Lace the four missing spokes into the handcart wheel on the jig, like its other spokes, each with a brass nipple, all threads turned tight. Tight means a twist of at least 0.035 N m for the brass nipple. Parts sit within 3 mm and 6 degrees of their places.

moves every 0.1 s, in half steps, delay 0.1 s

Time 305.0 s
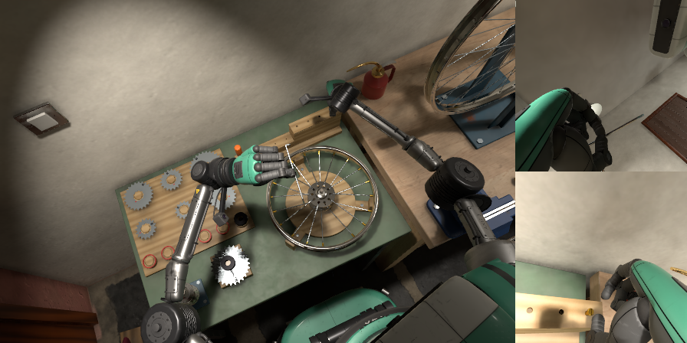C565 R528758417500600499502501600011t518528606i517565608m506544574r490541566l479539560e587710330 L499674327600507504492595529000t517462606i519449608m506456565r490457557l479459552e431702256

hold
hold
hold
R502524501
R503544503
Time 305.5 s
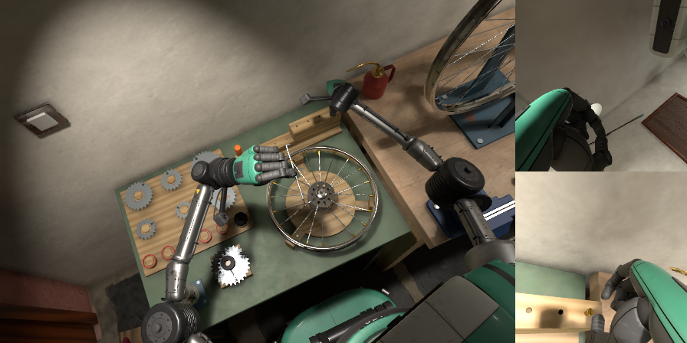C565 R528758417500600500502500600011t518528606i517565608m506544574r490541566l479539560e587710330 L499674327600507504492595529000t517462606i519449608m506456565r490457557l479459552e431702256

R502542501
R502528501
R501514498
hold
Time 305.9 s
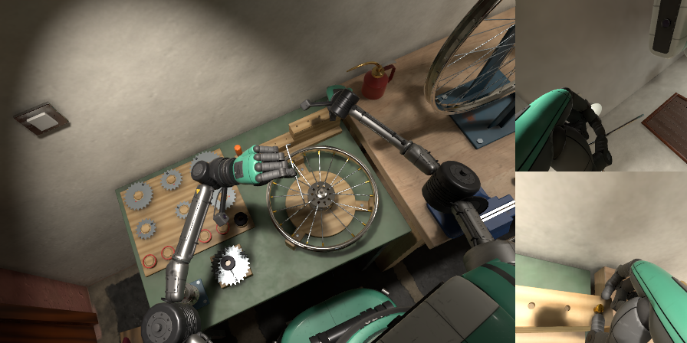C565 R528765418500600500502500600011t518528606i517565608m506544574r490541566l479539560e585713329 L499674327600507504492595529000t517462606i519449608m506456565r490457557l479459552e431702256

hold
hold
Rt500505500i501495500
hold
Ri501495500
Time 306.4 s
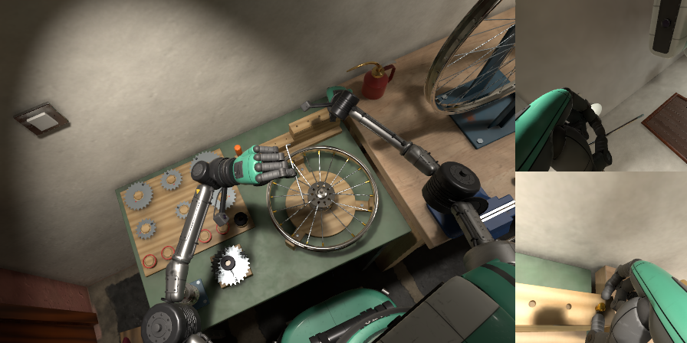C565 R528766418500600500502500600010t518529606i518564608m506544574r490541566l479539560e585713329 L499674327600507504492595529000t517462606i519449608m506456565r490457557l479459552e431702256

Rt500502500i500495500
Ri500495500
Rt500502500i501495500
R500500500t500503500i501494500
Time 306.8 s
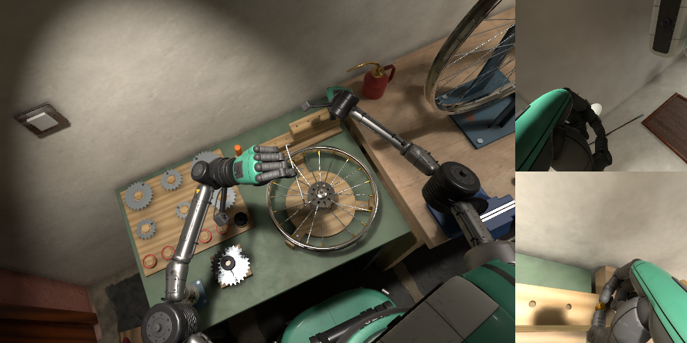C565 R528766418500600500502500600002t518533606i518558608m506544574r490541566l479539560e585713329 L499674327600507504492595529000t517462606i519449608m506456565r490457557l479459552e431702256

Rt500499500i500499499
Rt500501499i500498498m500500499l500500499
Rt500503498i500497497m500500497r500500497l500500497
Rl501500497
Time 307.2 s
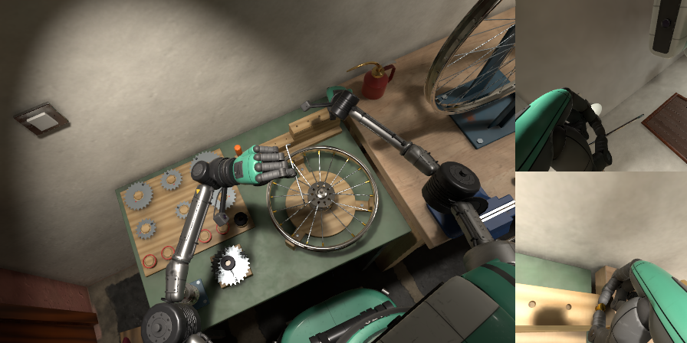C565 R528766418500600500502500600001t517533607i519556608m506544574r490541566l479539560e585713329 L499674327600507504492595529000t517462606i519449608m506456565r490457557l479459552e431702256

Rt501504498i501496498m500500497
Ri501496499m500500497r500500497l501501498
Rm500500497l500500498
Rm500500497r500500497l500500498
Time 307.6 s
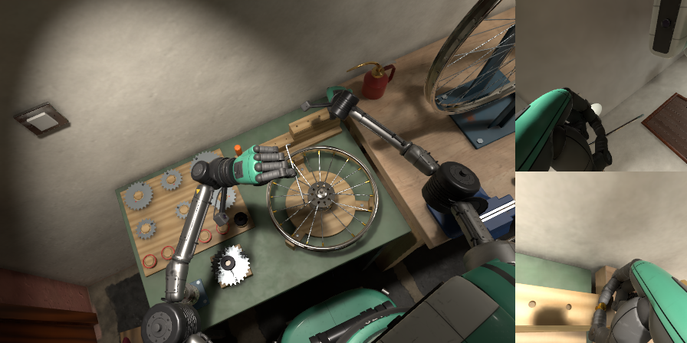C565 R528766418500600500502500600000t518535606i519555608m506544570r490541562l479539556e585713329 L499674327600507504492595529000t517462606i519449608m506456565r490457557l479459552e431702256

R500494500m500500497r499500497l500500498 L496506502502498507500
R500488500t500504499i500496498m500500497l500501498 L490516505503496518500
R500482500m500500497r500501498 L484528510505492534500
R500480500m500501498l500501499 L476542516505488549500t501497498
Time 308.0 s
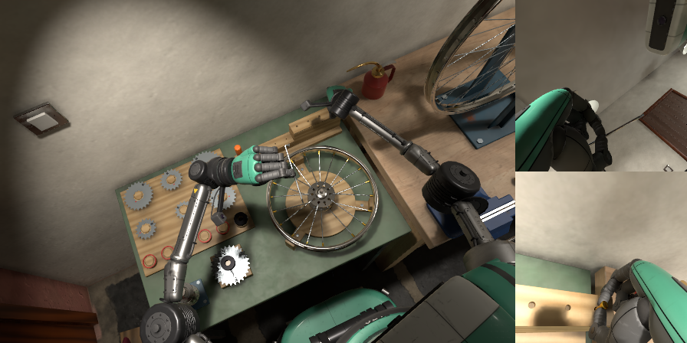C565 R528766418500600500502500600000t518536605i519553608m506544567r490540559l479540554e585713329 L498676327599511505488595530000t517462606i519449608m506456565r490457557l479459552e430700256

R501478498r500501499l500501499 L472550518501488557500
R501472498r499501499 L470554519497488558500
R500470497504496495500 L470558522493486557500
R495474493512486486500 L469560524487486558500e500452500
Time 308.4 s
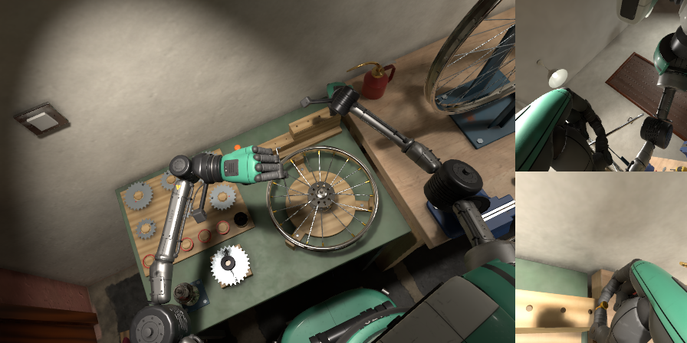C565 R528761418500600500502500600000t518536606i519553608m506545564r490541558l478541552e586711330 L493687331588545513453583529000t518462606i519449608m506456565r490457557l479459552e429692254

R490476487521476479500e527494502 L469562524481484555500e503454503
R487470478528466471500 L471562525475480550500e506462505
R485464471532460466500 L471562525471476546500
R483466464534460466500 L471564525468474544500
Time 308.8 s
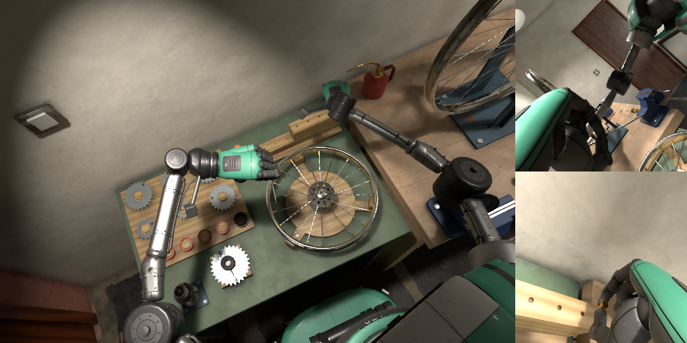C565 R527754415514598516484487598000t518536606i519553608m506545564r490542557l478541552e592710330 L484703337557581513418556510000t518462606i519449608m506456565r490457557l479459552e429683255

R481468457537460466500 L472562526466470539500
R479470453537460466500 L472562526466466534500
R476470448536460468500 L471560525467462532500
R474468441536460470500 L472560526468462531500
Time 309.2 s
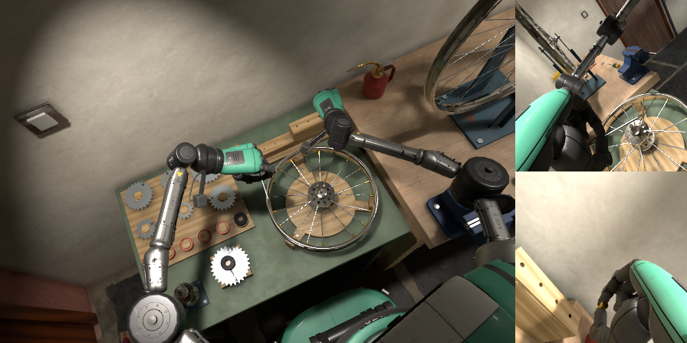C565 R523746408528583548450470581000t518536606i519553608m506545564r490542557l478541552e601710330 L476718342529596499406528479000t518462606i519449608m506456565r490457557l479459552e432678259

R475470434538458472500 L475552523474464528500
R475474428539458473500e539490494 L481540516480472520500
R471474423539458476500 L489522509490484512500
R470474419540458479500
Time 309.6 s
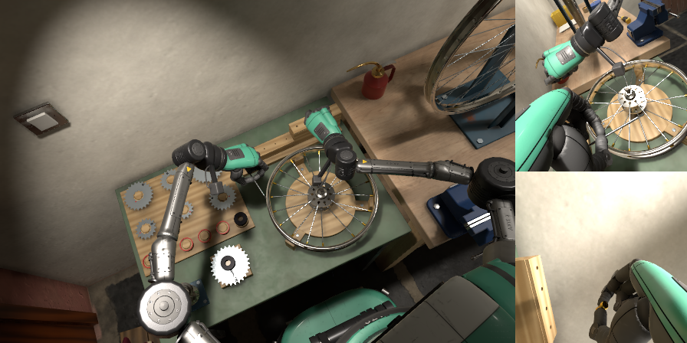C565 R518739395524559577422465551000t518536606i519553608m506545564r490542557l478541552e609709329 L470730346512598483412503453000t518462606i519449608m506456565r490457557l479459552e436676263

R468478412541456480500
R466478408543456481500 L501500498500500500500
R464480403543456484500e524496494 L500500500
R463482399541454486500
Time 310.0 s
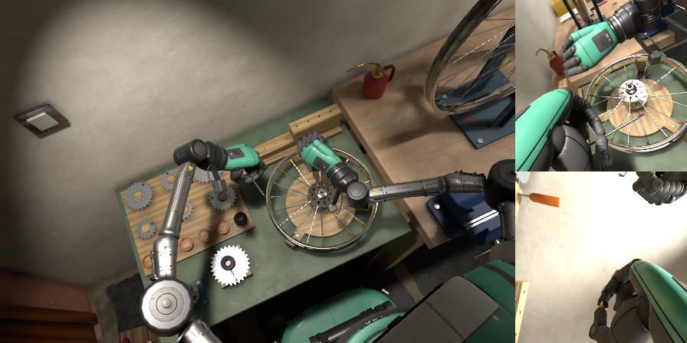C565 R510733376501530595406468511000t518536606i519553608m506545564r490542557l478541552e616709327 L470731347511598482413500450000t518462606i519449608m506456565r490457557l479459552e437676263

R461482395541454486500
R459484394543456487500
R459486394543458490500e497500500
R458488393543458490500
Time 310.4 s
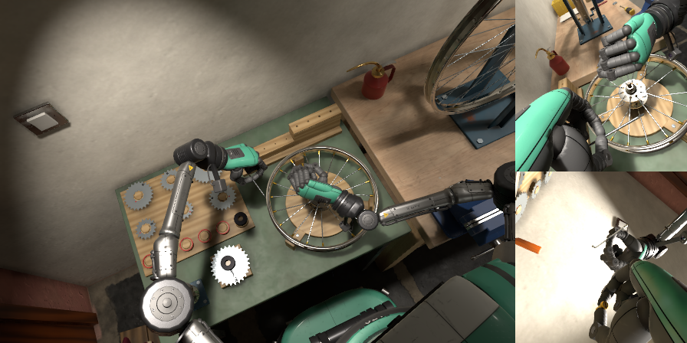C565 R500728353470500595406481471000t518536606i519553608m506545564r490542557l478541552e619709325 L470731347511598482413500450000t518462606i519449608m506456565r490457557l479459552e437676264

R463490408538464493500
R471494433528472495500
R481496460517484496500
R492498485507494498500
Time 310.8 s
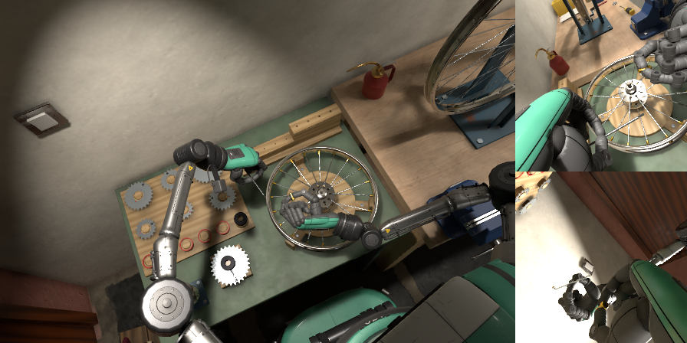C565 R492725332446478581417498444000t518536606i519553608m506545564r490542557l478541552e617709326 L470731347511598482413500450000t518462606i519449608m506456565r490457557l479459552e437676264

hold
hold
hold
hold
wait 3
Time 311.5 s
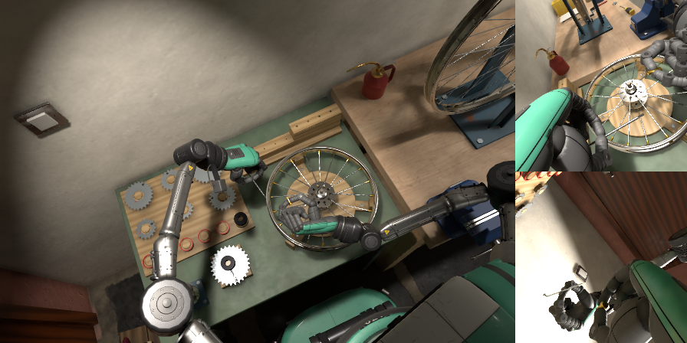C565 R491724330444476579419500442000t518536606i519553607m506545564r490542557l478541552e617709326 L470731347511598482413500450000t518462606i519449608m506456565r490457557l479459552e437676264

R502498501 B496499496
B485498485
R503498497 B471497469
B457495455
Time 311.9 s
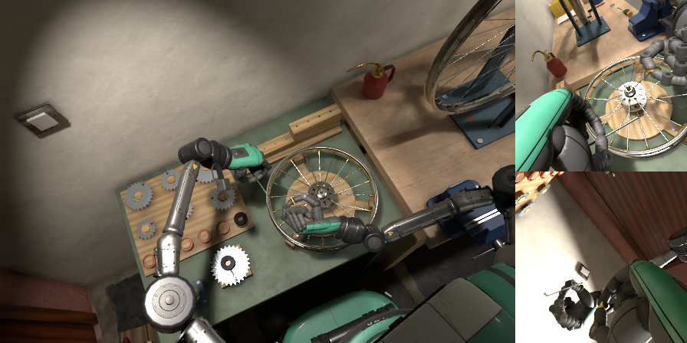C565 R495725330446477581417500445000t518536606i519553608m506545564r490542557l478541552e620709323 L474732347511598481412500453000t518462606i519449608m506456565r490457557l479459552e439676263

B448494445
B444494441
B446495443
B453496451
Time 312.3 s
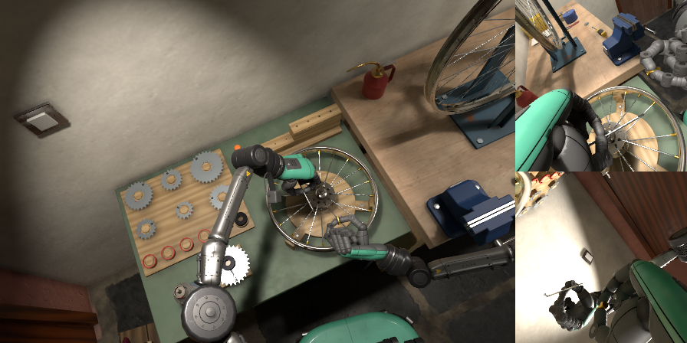C565 R520724317458476588410500457000t518536606i519553607m506545564r490542557l478541552e643709291 L502731337507598481406500466000t518462606i519449608m506456565r490457557l479459552e455676261

B464497462
B479498477
hold
hold
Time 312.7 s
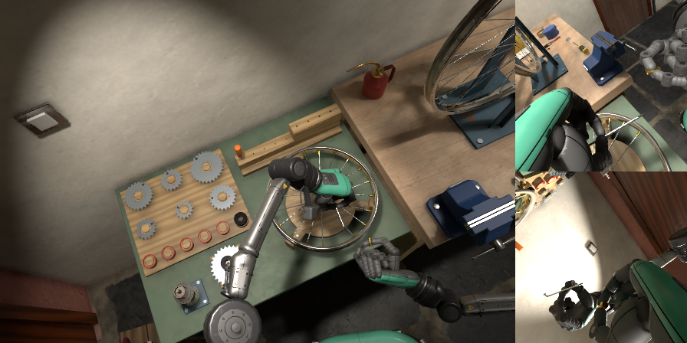C565 R538724303469476592405500468000t518536606i519553607m506545564r490542557l478541552e657709265 L522730325505598480403500478000t518462606i519449608m506456565r490457557l479459552e466676257

hold
hold
hold
hold
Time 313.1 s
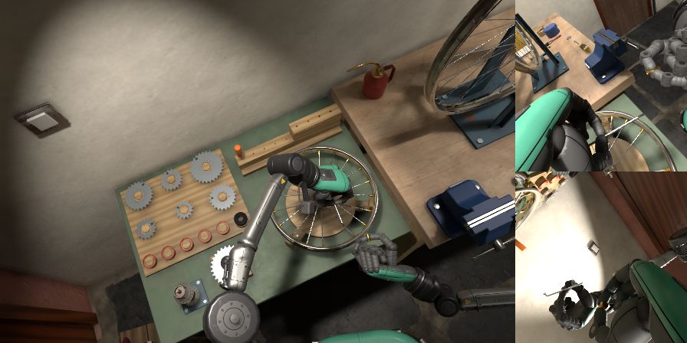C565 R537725306469476592405500468000t518536606i519553607m506545564r490542557l478541552e657709265 L521731328505598479403500477000t518462606i519449608m506456565r490457557l479459552e466676257

hold
hold
hold
L499500502
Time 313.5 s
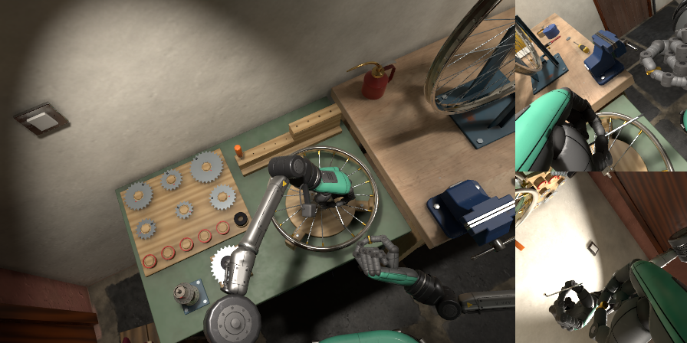C565 R537724305469476592405500468000t518536606i519553607m506545564r490542557l478541552e657709265 L522731327505598480403500477000t518462606i519449608m506456565r490457557l479459552e466676257

R498512496498500499500 L501514498
R489546491494498498500 L503554497501500498500
R484576488493496496500 L500590500501500496500
R481588489491496495500e475534502 L497604503502502494500
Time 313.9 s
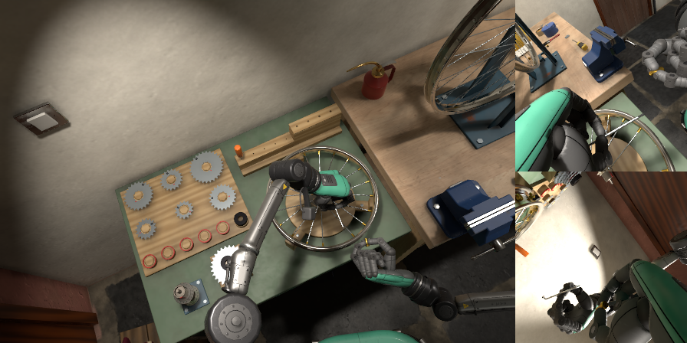C565 R536731304468479592406500467000t518536606i519553607m506545564r490542557l478541552e655711265 L522739327506598480403501478000t518462606i519449608m506456565r490457557l479459552e466678257

R479588490491496495500e472530505 L500598503
R481586489490496497500e472532502 L502580501501500498500
R484586488490496497500e472534499 L501566498
R485580493491496495500e472530499 L501554498501500498500
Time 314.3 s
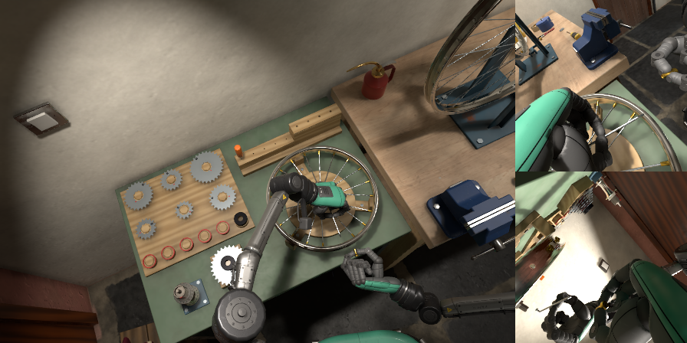C565 R531751302464486592407501464000t518536606i519553607m506545564r490542557l478541552e650719265 L522759327508598481402504478000t518462606i519449608m506456565r490457557l479459552e467689259

R486576498493498496500e472528499 L501544498
R488566508e470524501 L499522502
R488560514
R491556516498498499500
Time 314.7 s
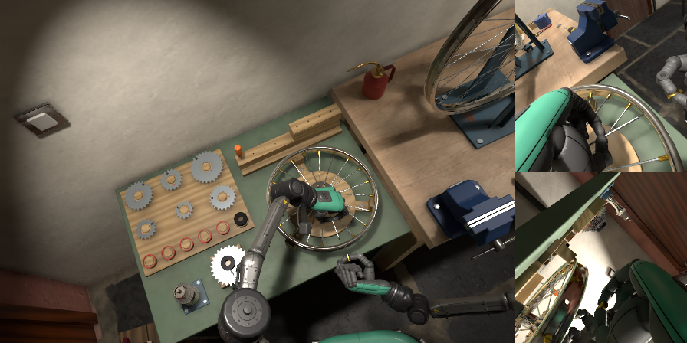C565 R529765302463490592407501463000t518536606i519553607m506545564r490542557l478541552e643725265 L522766327509598481402505478000t518462606i519449608m506456565r490457557l479459552e469694259

R494544513t502504499i501497499
R498522509
hold
hold
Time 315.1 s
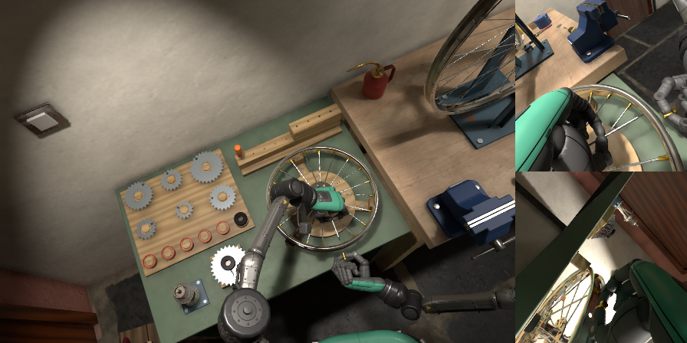C565 R527774305462491592407502462000t519537606i519553608m506545564r490542557l478541552e638729265 L522766327509598481402504478000t518462606i519449608m506456565r490457557l479459552e469694259

hold
hold
R497498503503500500500 L500506500
R498496506506500502500 L502514501499498502500
R498496509507498504500 L502514501
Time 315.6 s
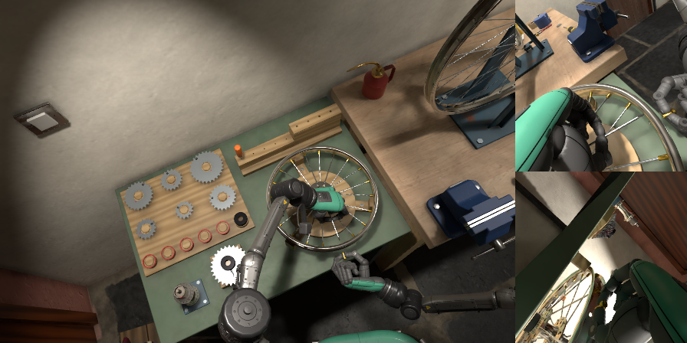C565 R527774305462490592407502462000t519537606i520553608m506545564r490542557l478541552e638729265 L522767327509598481403504478000t518462606i519449608m506456565r490457557l479459552e469694260

R498498509507498504500 L502510501
R498496509509498502500 L500510500
R496496505507498501500 L501510498
R497498503504498501500
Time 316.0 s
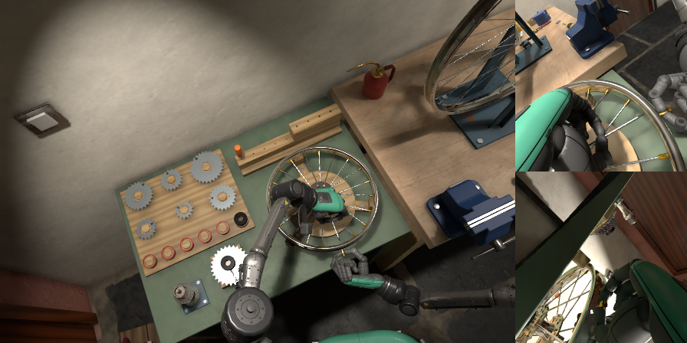C565 R526773307461483591408502461000t519537606i520553608m506545564r490542557l478541552e636729266 L522770327508598481403504477000t518462606i519449608m506456565r490457557l479459552e470696260

L501500496
L500502494506500502500
L501504496513500503500
L500504497515500505500
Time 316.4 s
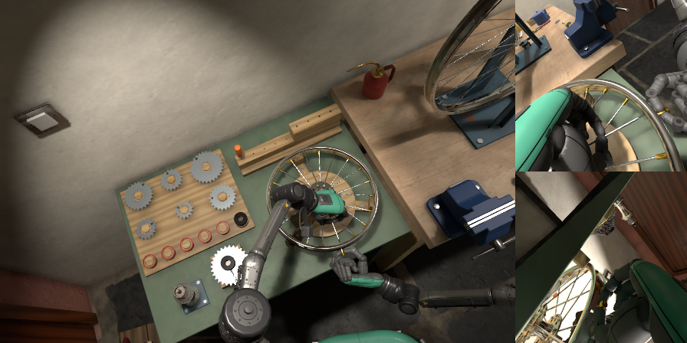C565 R526773307461482590408502460000t519537606i520553608m506545564r490542557l478541552e636729266 L522771327507598484403503478000t518462606i519449608m506456565r490457557l479459552e469695259

L500504497515500505500
L501506498515502505500
L500506497513502503500
L501502496509500502500
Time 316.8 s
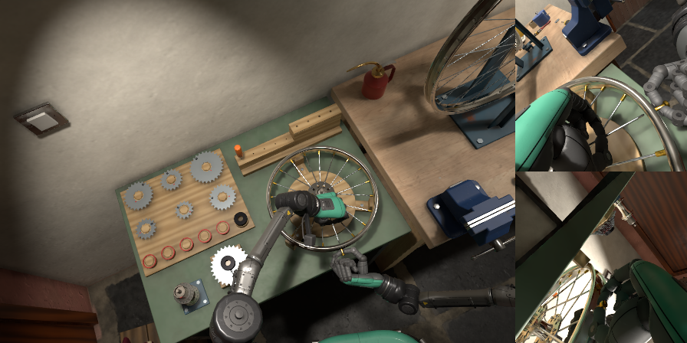C565 R526773307461482590408502460000t519537606i520553608m506545564r490542557l478541552e636729266 L522772327504600494402503479000t518462606i519449608m506456565r490457557l479459552e465694257

L502500491
L502500491
L502500494
L501500496
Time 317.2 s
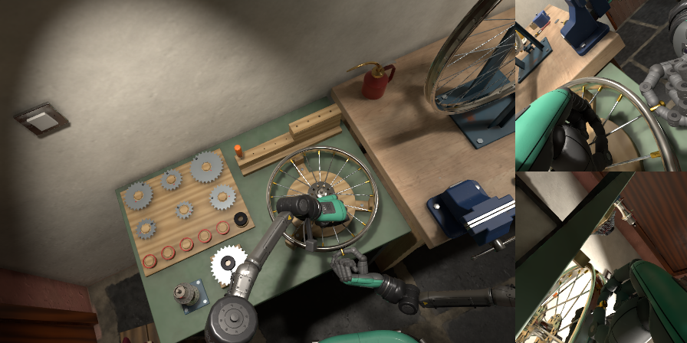C565 R526773307461482590408502460000t519537606i520553608m506545564r490542557l478541552e636729266 L523772326503600497402503478000t518462606i519449608m506456565r490457557l479459552e463693256

hold
hold
R501498498
hold
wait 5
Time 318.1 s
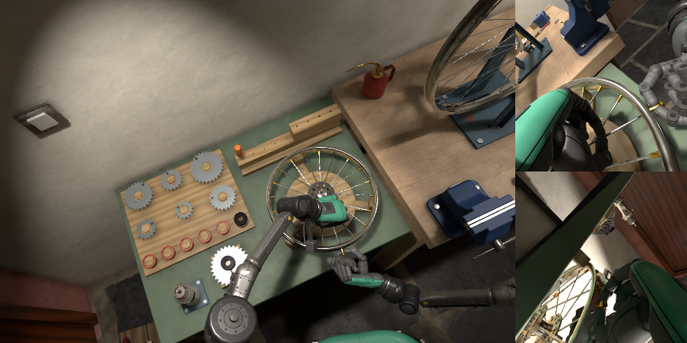C565 R526773307461482590408502460000t519537606i520553608m506545564r490542557l478541552e636729266 L523772325503600497402503478000t518462606i519449608m506456565r490457557l479459552e463693256

hold
R499498502496500499500 L503500497
R498496506494498498500
R498496506496498499500
L501500498
R500498500
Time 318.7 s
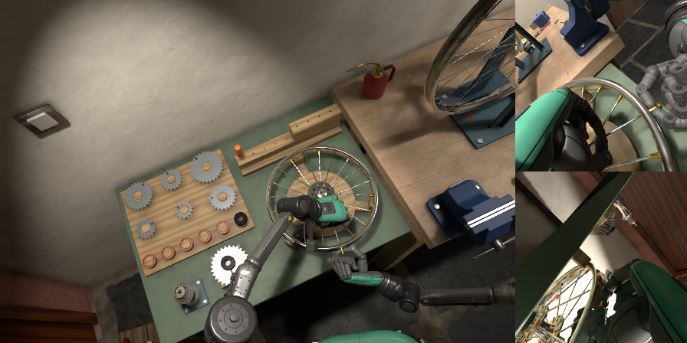C565 R526773308460485590409502460000t519537606i520553608m506545564r490542557l478541552e636728266 L523772325503600497402503478000t518462606i519449608m506456565r490457557l479459552e463693256

hold
hold
Rt500503499
hold
R500500500497502497500
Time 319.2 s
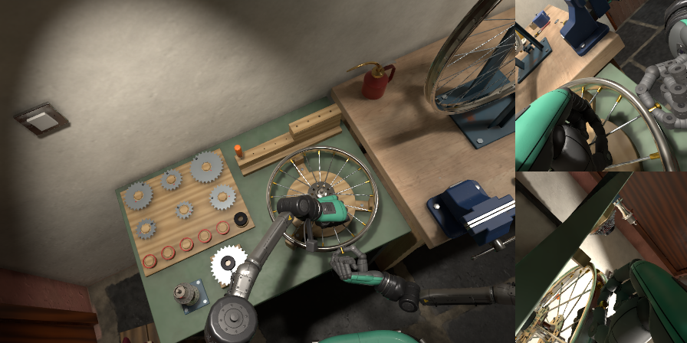C565 R526773309460486590409502460000t519537606i520553608m506545564r490542557l478541552e636728266 L523772325503600497402503478000t518462606i519449608m506456565r490457557l479459552e463693256

R502500501494504498500
R500500503
R498498506
R498498506499506502500
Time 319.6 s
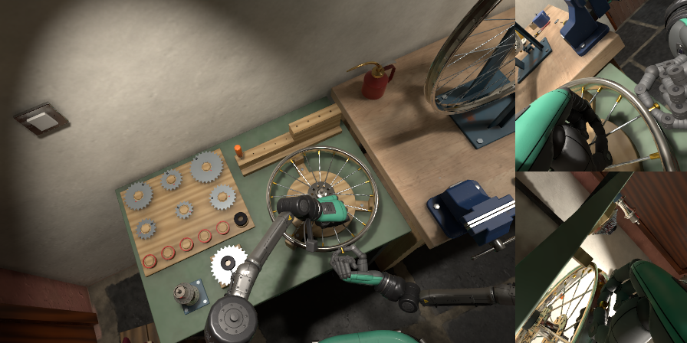C565 R526773309461488591408502461000t519537606i520553608m506545564r490542557l478541552e637728266 L523772325503600497402503478000t518462606i519449608m506456565r490457557l479459552e463693256

R499498507499510502500
R499498504499510502500
R499498504500510503500
hold
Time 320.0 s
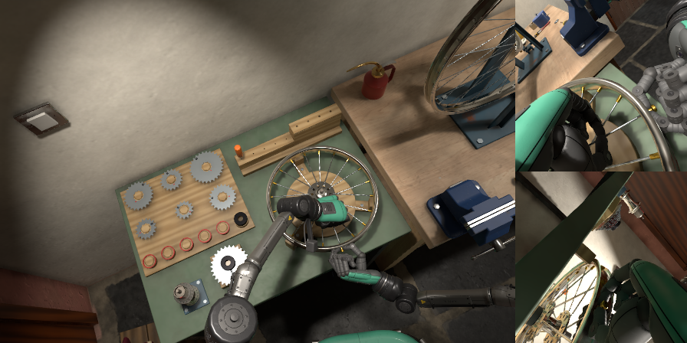C565 R526773310466489593406500466000t519537606i520553608m506545564r490542557l478541552e636730265 L523772325503600497402503479000t518462606i519449608m506456565r490457557l479459552e463693256

R502500504500502500500
hold
hold
R500498503t500502499
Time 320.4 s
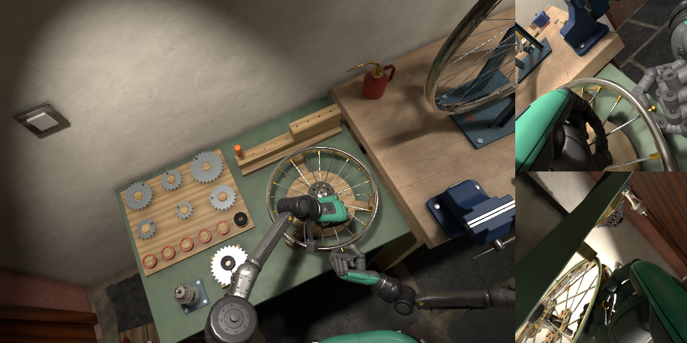C565 R526773311469489594405500469000t518537606i520553608m506545564r490542557l478541552e635731265 L523772325503600497402503479000t518462606i519449608m506456565r490457557l479459552e463693256

Rt500501500i500499500
Rt500499500i500501500
Rt500499500
Rt500498500i500502500
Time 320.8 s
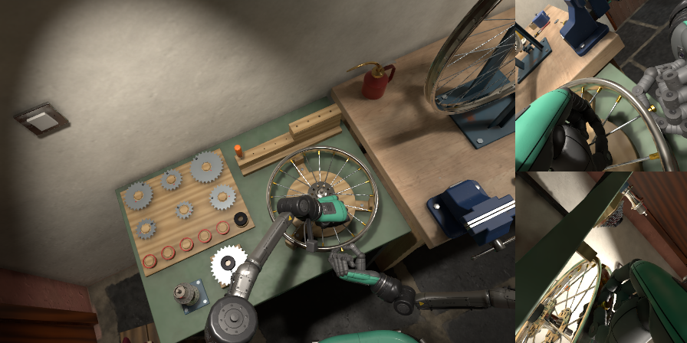C565 R526773311469489594405500469000t518537606i520553608m506545564r490542557l478541552e635731265 L523772325503600497402503479000t518462606i519449608m506456565r490457557l479459552e463693256

Rt500497501i500503500
Rt500494501i499508500m500500502r500500501l500499501
Ri499509500m500499505r500500502l500499504
Rt500498500i498508500m500499507r500499506
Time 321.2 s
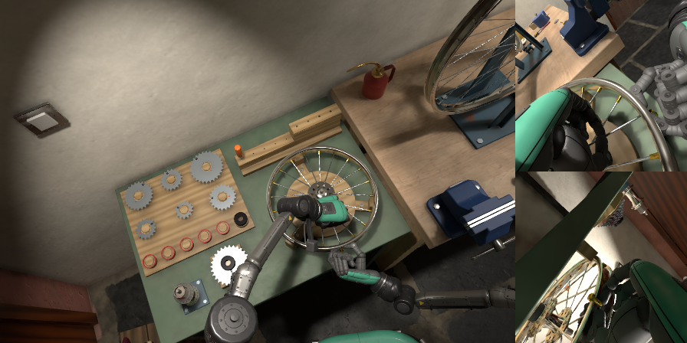C565 R526773311469489594405500469003t518533606i519557608m506545565r490542557l478541552e635730265 L523772325503600497402503479000t518462606i519449608m506456565r490457557l479459552e463693256

Rt500501500i499502500l500500503
Ri499499500m500500504r500500504
Ri500498500m500500503r500500502l501500502
R501500498t499500500r500500502
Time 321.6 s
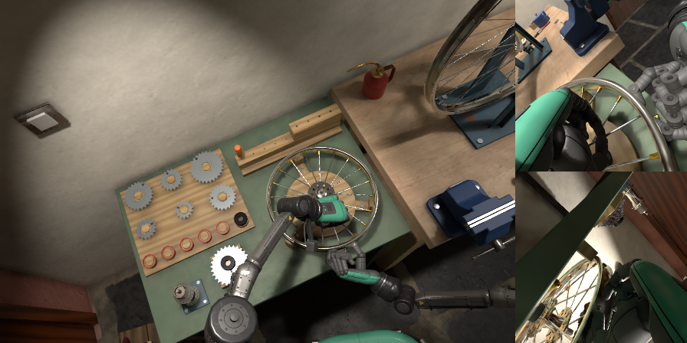C565 R526773311469489594405500469008t518531607i518564608m506544572r490541563l478540556e635730265 L523772325503600497402503479000t518462606i519449608m506456565r490457557l479459552e463693256

R502500491
R503502487l500499501
R505504485r500499501
R504504483
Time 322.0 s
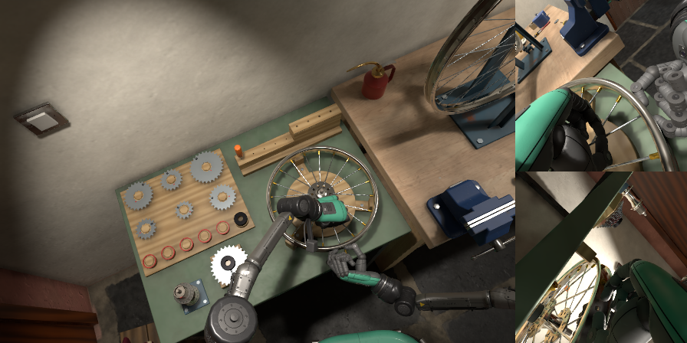C565 R526773310469489594405500469007t517531607i518563608m506543574r490541565l478540558e636731265 L523772325503600497402503479000t518462606i519449608m506456565r490457557l479459552e463693256

R504502483l501500501
R505502485l501500501
R502500491e500498503
R501500496
